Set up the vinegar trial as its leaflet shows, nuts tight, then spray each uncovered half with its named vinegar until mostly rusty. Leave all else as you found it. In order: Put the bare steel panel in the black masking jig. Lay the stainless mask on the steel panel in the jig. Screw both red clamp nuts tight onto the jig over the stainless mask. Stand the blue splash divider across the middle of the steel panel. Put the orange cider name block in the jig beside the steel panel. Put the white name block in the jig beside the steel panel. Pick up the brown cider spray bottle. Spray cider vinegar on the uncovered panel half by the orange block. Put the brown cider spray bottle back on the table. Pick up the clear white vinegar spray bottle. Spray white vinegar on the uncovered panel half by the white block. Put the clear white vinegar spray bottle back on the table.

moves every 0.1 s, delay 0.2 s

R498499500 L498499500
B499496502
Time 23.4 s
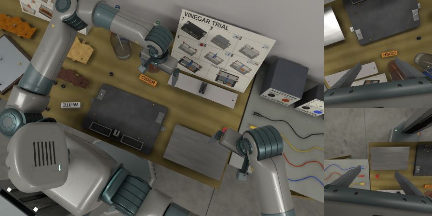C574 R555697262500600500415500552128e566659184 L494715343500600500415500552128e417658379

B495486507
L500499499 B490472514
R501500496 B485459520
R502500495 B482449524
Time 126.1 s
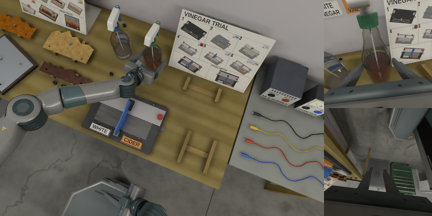C574 R442738228428564528463500407038e540709142 L488729376538550577590500456106e386671291

L498499499501499500473
hold
L499499498
hold
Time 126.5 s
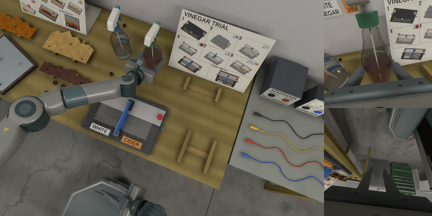C574 R442738228428564528463500407038e540709142 L488729377538550578590500456085e387672290

hold
L499499499500501500490
hold
hold
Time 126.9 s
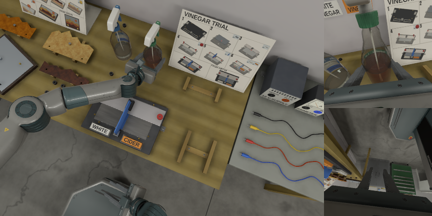C574 R442738228428564528463500407038e540709142 L488729377537550578590500457086e388672289

hold
R508496502506496500540 L497488495
R517492504512491500540 L495476489500500500500e490483509
R527487506521486500539 L488461477498499501500
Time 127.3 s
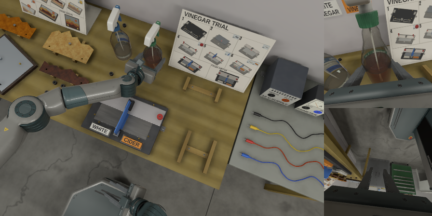C574 R442738228428564528463500407038e540709142 L488729377538550578590500456086e387672290

R531484506528482500500 L481452464495499502500
R532482507533480499500e505485477 L474451451492499503500
R530482508536480499500 L471454444491499504500
R527481509539480499500 L469460440490499504500e471463512
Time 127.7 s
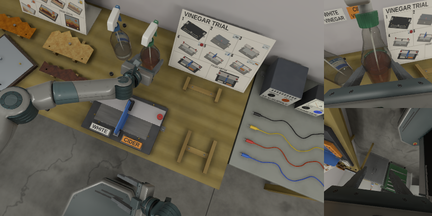C574 R451734230423556530480524405084e544702137 L484719368537554576590500457086e381664294

R526481510540481499500 L468465436489499505500e473465510
R524479511542482498500 L466468434487499506500e476468507
R522478511542484497500 L464470432486499507500e481468504
R519474512543486497500 L462471432485498507500e482471503
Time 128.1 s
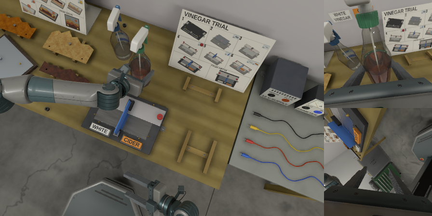C574 R461728234416542534501564423084e543700130 L474706347533565569591499457086e369651299

R518473512543487497500 L461473432485498507500e483473502
R516471514544489497500 L459476432484498507500e486476501
R514471516544490497500 L456481432484498508500e485480501
R511469519544492497500 L452487432484498508500e484485501
